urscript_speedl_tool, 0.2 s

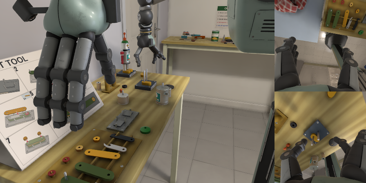R 45 291 1084, 3 100 2, 87 -3 49, 75, tips 0 -47 145, 23 101 131, 0 45 147, -23 101 131. L -74 122 289, 0 100 0, 30 0 96, 126, tips 0 76 145, 23 -74 147, 0 -74 147, -23 -74 147. Base. Camera 1269, -1 39 92, 100 1 0

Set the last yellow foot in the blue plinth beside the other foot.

speedl(in_tool([0.102, 0.042, 0.019, 0.00, -0.02, 1.46]), a=5) # right
rq_move(102) # right
set_thumb([0.000, 0.000, 0.000]) # right
set_index([0.000, 0.002, -0.005]) # right
set_middle([0.000, 0.000, 0.000]) # right
set_ring([0.000, 0.002, -0.005]) # right
speedl(in_tool([0.000, 0.000, 0.000, 0.00, 0.00, 0.00]), a=5) # left
rq_move(0) # left
set_thumb([0.000, 0.000, 0.000]) # left
set_index([0.000, 0.000, 0.000]) # left
set_middle([0.000, 0.000, 0.000]) # left
set_ring([0.000, 0.000, 0.000]) # left
set_base([0.000, 0.000, 0.00])
